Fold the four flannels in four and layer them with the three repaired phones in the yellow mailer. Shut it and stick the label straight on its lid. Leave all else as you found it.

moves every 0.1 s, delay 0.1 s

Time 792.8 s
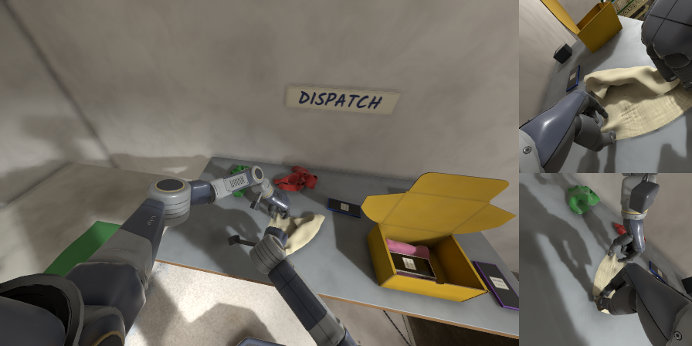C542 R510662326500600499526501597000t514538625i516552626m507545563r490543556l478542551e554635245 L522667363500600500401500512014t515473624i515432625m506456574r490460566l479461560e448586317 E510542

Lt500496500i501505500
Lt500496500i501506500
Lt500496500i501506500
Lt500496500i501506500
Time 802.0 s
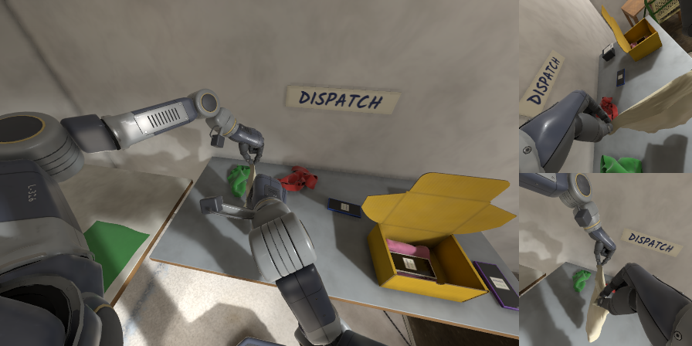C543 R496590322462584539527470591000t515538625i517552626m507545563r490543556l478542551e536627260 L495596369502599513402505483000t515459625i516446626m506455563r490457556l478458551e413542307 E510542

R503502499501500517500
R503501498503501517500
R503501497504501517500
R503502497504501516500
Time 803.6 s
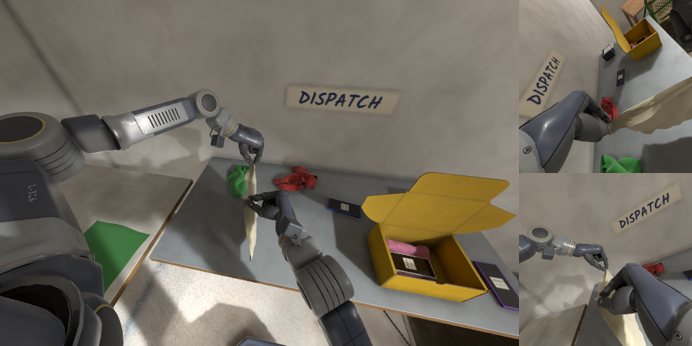C543 R497591322419534548547486587000t515538626i517552626m507545563r490543556l478542551e555636230 L495596369502599513402505483000t515459625i516446626m506455563r490457556l478458551e413543307 E510542

hold
hold
hold
hold
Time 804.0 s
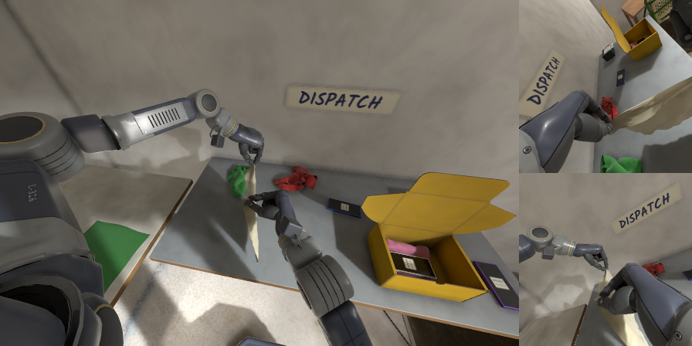C543 R497591322419534548547486587000t515538626i517552626m507545563r490543556l478542551e555636231 L495596369502599513402505483000t515459625i516446626m506455563r490457556l478458551e413542307 E510542

hold
hold
hold
hold
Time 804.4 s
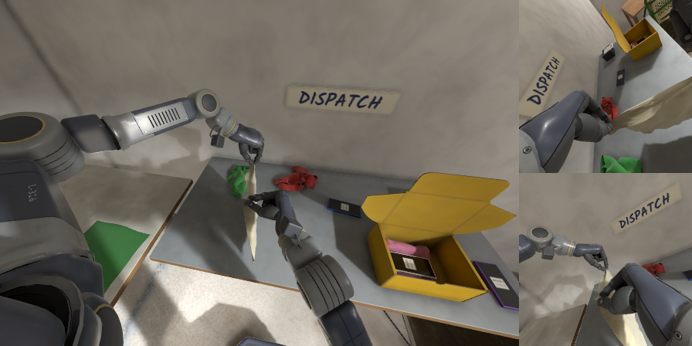C543 R497591322419534548547486587000t515538626i517552626m507545563r490543556l478542551e555636231 L495596369502599513402505483000t515459625i516446626m506455563r490457556l478458551e413542307 E510542

hold
hold
hold
hold
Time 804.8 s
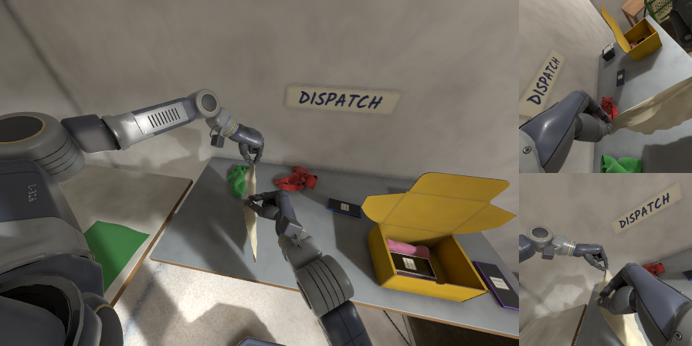C543 R497591322419534548547486587000t515538626i517552626m507545563r490543556l478542551e555636231 L495596369502599513402505483000t515459625i516446626m506455563r490457556l478458551e413542307 E510542

hold
R501500499
R503502499500499500500 L503502499
R505505499 L505505499
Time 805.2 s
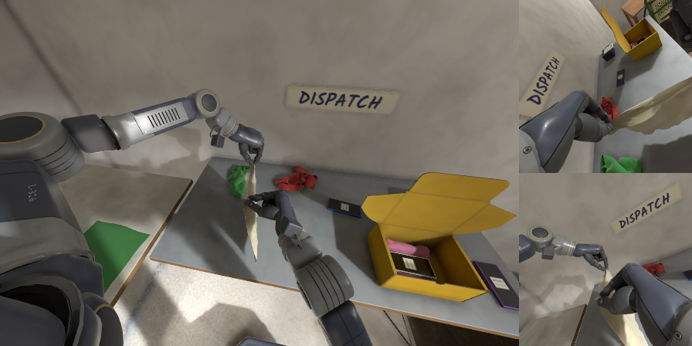C543 R497591322419534548546486587000t515538626i517552626m507545563r490543556l478542551e556636230 L495596369502599513402505483000t515459625i516446626m506455563r490457556l478458551e413543308 E510542

R508509499500498501500 L508508499
R511512499500497500500 L511511499500500500500
R514513499500497500500 L514513499499500500500
R516514498500497500500 L516515499
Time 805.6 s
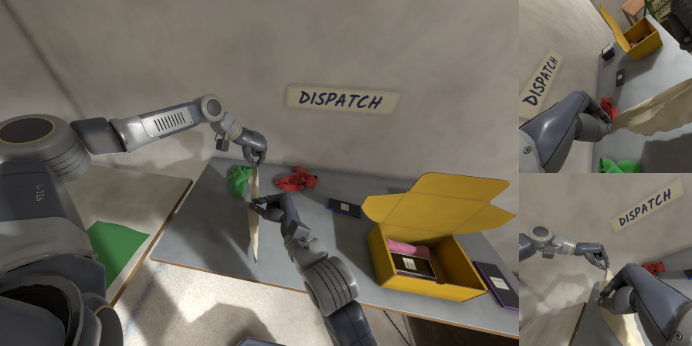C543 R500595323418534546544486589000t515538626i517552626m507545563r490543556l478542551e558636226 L499600369502599513402505483000t515459625i516446626m506455563r490457556l478458551e415544309 E510542

R518515498499496498500 L518515498499501500500e514506509
R519514497499496497500 L519514497499501501500
R520514497499496497500 L519513497499501501500
R520514497499496497500 L520513497499501500500
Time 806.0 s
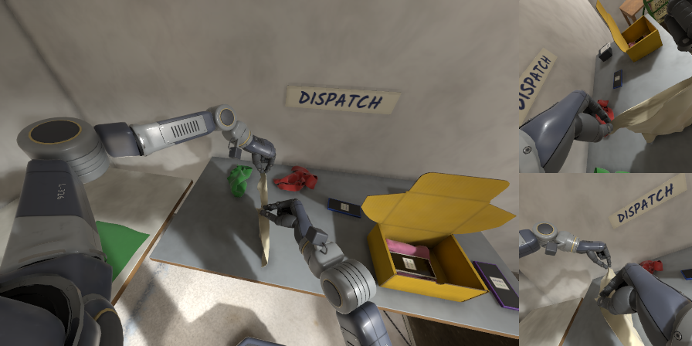C543 R507601322416537541539486591000t515538626i517552626m507545563r490543556l478542551e560635218 L506607369502599511401504484000t515459625i516446626m506455563r490457556l478458551e420547313 E510542

R519514497499496497500 L520514497498500500500
R518514497498497496500 L519515498498500500500
R518514497498497495500 L517516498499501500500e518508508
R517516498499497495500 L517517498499501501500
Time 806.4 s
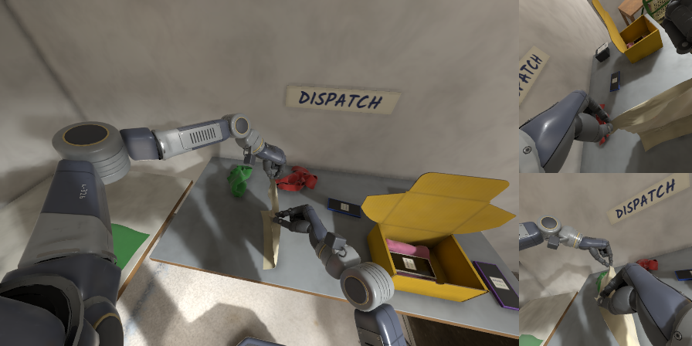C543 R517609321417543535533486594000t515538626i517552626m507545563r490543556l478542551e560635213 L515614368502600507401503484000t515459625i516446626m506455563r490457556l478458551e429552317 E510542

R516517498499498496500 L517516498
R516517497498498496500 L517516498499500500500
R516516498498497495500 L516517498498501500500
R516516498498497495500 L516517498498501500500
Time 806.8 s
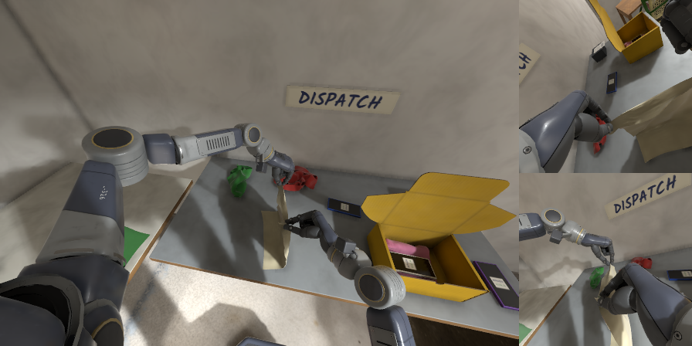C543 R524617321419549531528486595000t515538626i517552626m507545563r490543556l478542551e559634211 L523622368501600505401502485000t515459625i516446626m506455563r490457556l478458551e436557320 E510542

R516516498498498495500 L516517498
R516517498498498495500 L516517498499500500500e519511504
R515517498498498494500 L516517498e520509503
R515517498497498494500 L516517498499500500500
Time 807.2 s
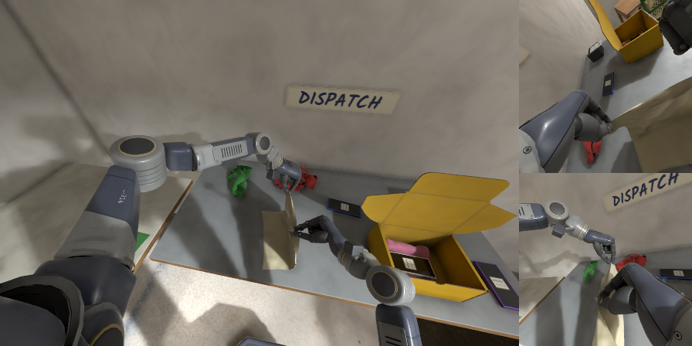C543 R530623320421555527524487596000t515538626i516552626m507545563r490543556l478542551e559634211 L529629367501600503401501486000t515459625i516446626m506455563r490457556l478458551e441561321 E510542

R514516498497498495500 L515517498
R514516498498498495500 L514516498
R512514498498498495500 L512514499500500500500
R510512498498498496500 L510512498
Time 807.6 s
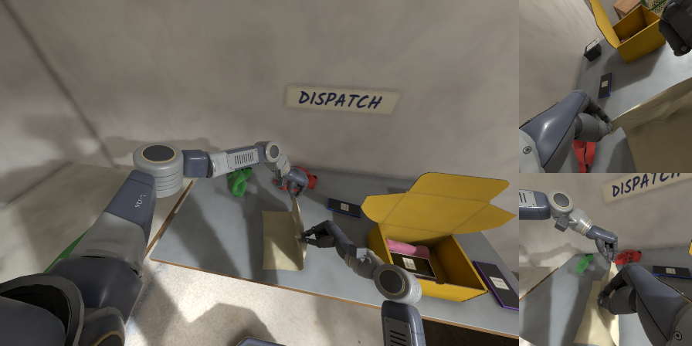C543 R538632320426563522520489597000t515538626i516552626m507545563r490543556l478542551e557635212 L537638367500600501401501486000t515459625i516446626m506455563r490457556l478458551e450567321 E510542

R507509498499498497500 L507510498499500500500
R505507499499499498500 L505506499
R502503499 L503503499
hold
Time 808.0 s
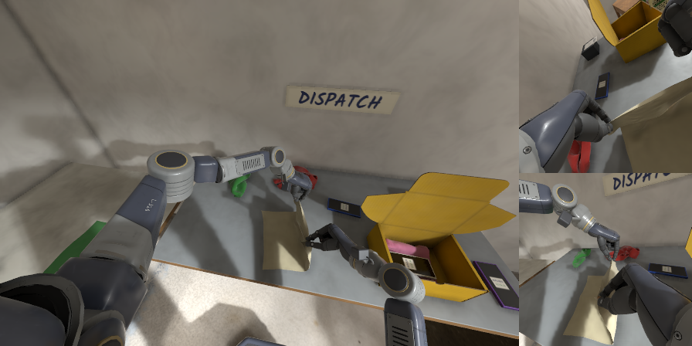C543 R541636320428566520517490598000t515538626i516552626m507545563r490543556l478542551e557635213 L540642366500600500401500486000t515459625i516446626m506455563r490457556l478458551e453569321 E510542

L499499499
hold
R500500499
hold
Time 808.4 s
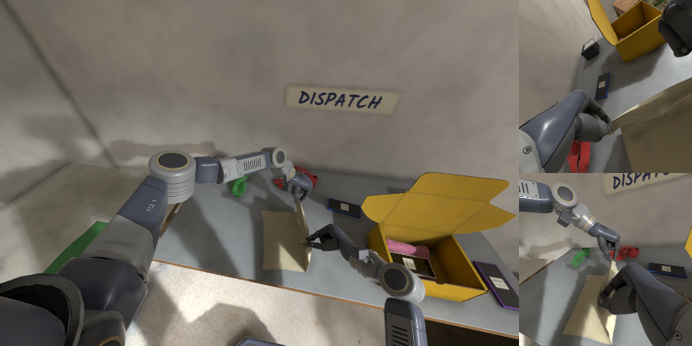C543 R541636320428566520517490598000t515538626i516552626m507545563r490543556l478542551e557635214 L540642366500600500401500486000t515459625i516446626m506455563r490457556l478458551e454570321 E510542

hold
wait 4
R496499499500500499500 L497500499
R493500499500499498500 L494500500
R490501499499499496500 L492500500
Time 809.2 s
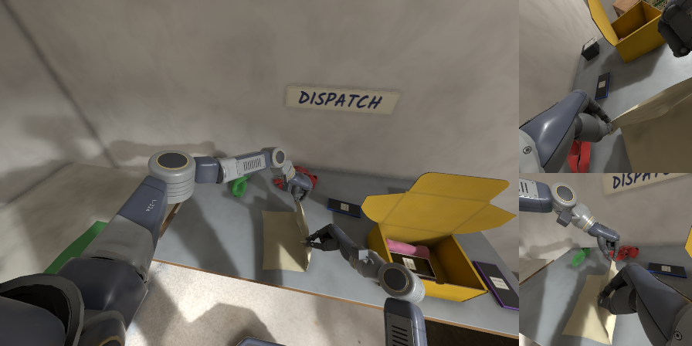C543 R540636320428567520517490598000t515538626i516552626m507545563r490543556l478542551e557635213 L539642366500600500401500486000t515459625i516446626m506455563r490457556l478458551e453570321 E510542

R487502499499499495500 L490501499
R484502499499499495500 L488503499500501500500e493500500
R484503499498498495500 L486504500
R483504500498498494500 L486504500
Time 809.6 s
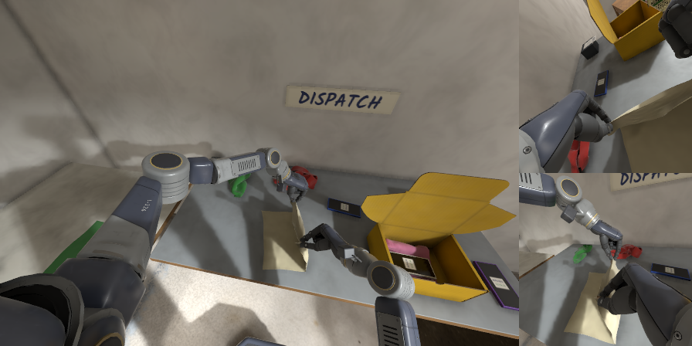C543 R535638320433572517515490598000t515538626i516552626m507545563r490543556l478542551e558635214 L535643367500600500401500487000t515459625i516446626m506455563r490457556l478458551e449570321 E510542

R483505500498498494500 L486505500500501500500
R483506500498499494500 L487505500
R483508499498499493500 L487507500
R484509499498499493500 L488508500500501501500
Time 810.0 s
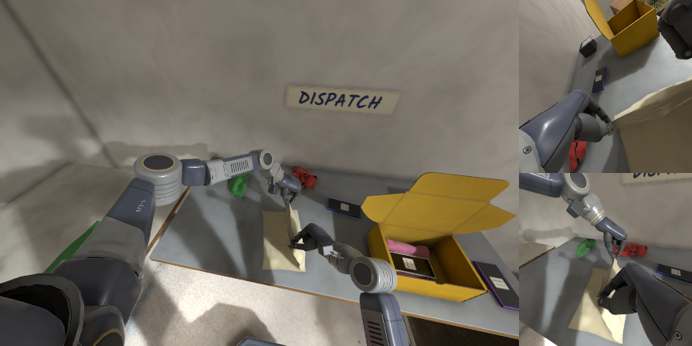C543 R528641320440579513512492599000t515539626i516552626m507545563r490543556l478542551e559635216 L529646367500600500401500488000t515459625i516446626m506455563r490457556l478458551e444572320 E510542

R485510499498499493500 L488509500
R485511499498499493500 L489509500
R485512500498499493500 L489510500500500501500
R486512499498499493500 L490510500500501501500
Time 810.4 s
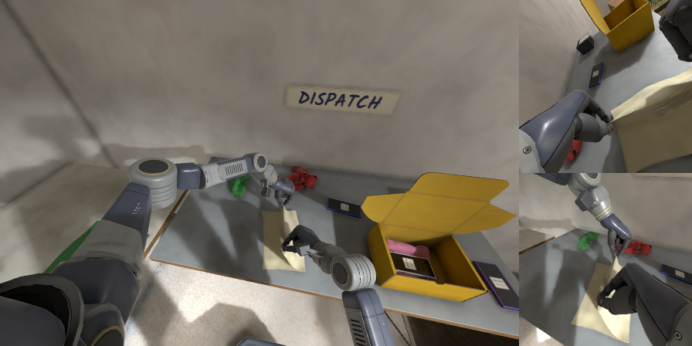C543 R521646320448585510509494599000t514539625i516552626m507545563r490543556l478542551e559636218 L524650367499600500401499489000t515459625i516446626m506455563r490457556l478458551e442575320 E510542

R487513499497500493500 L490509500501501501500e499503500
R487513499497500493500 L491509500501501501500
R488514499498499492500 L491510500
R489514499498499492500 L492511500500501501500
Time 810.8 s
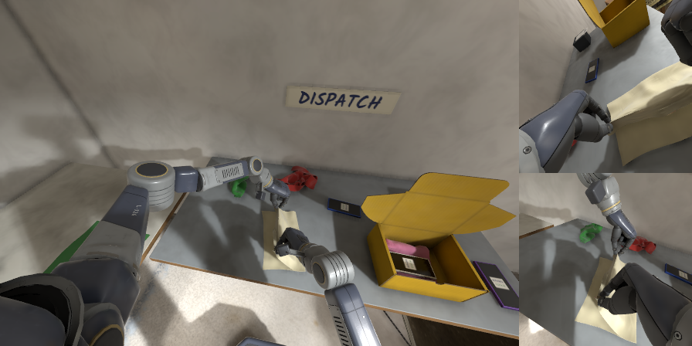C543 R516652320458590507508496600000t514539625i516552626m507545563r490543556l478542551e559636221 L519655367498600500400498490000t515459625i516446626m506455563r490457556l478458551e440577319 E510542

R489515499497499493500 L492511500
R490515499498500493500 L493510500500501501500
R491514499498500493500 L494511500
R493513498498500494500 L496510499500501501500
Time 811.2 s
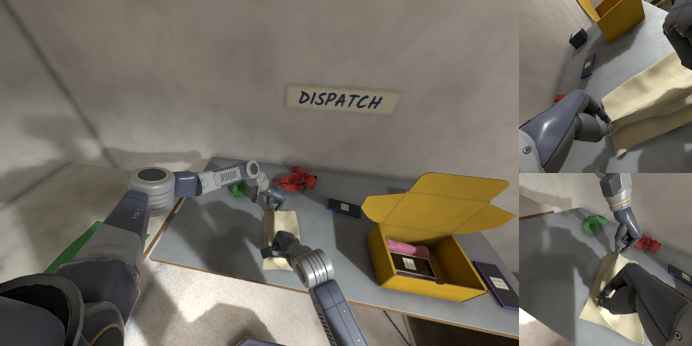C543 R512658320467594504507498600000t514539625i516552626m507545563r490543556l478542551e558636224 L516659367496600500400496492000t515459625i516446626m506455563r490457556l478458551e440579318 E510542

R494513498498500495500 L496509499
R495510499499500496500 L498507499
R497507499499500497500 L498504500
R499504498 L499501500
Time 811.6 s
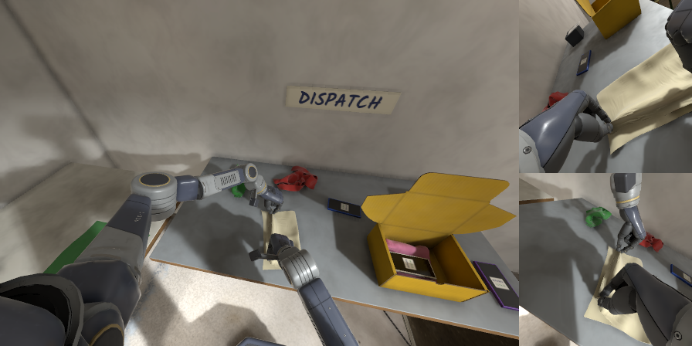C543 R510663321475597502507499600000t514539625i516552626m507545563r490543556l478542551e557636226 L514664367496600500400496492000t515459625i516446626m506455563r490457556l478458551e441582318 E510542

L500500499
hold
hold
Rt502515495i502487495 L500499500500501501500
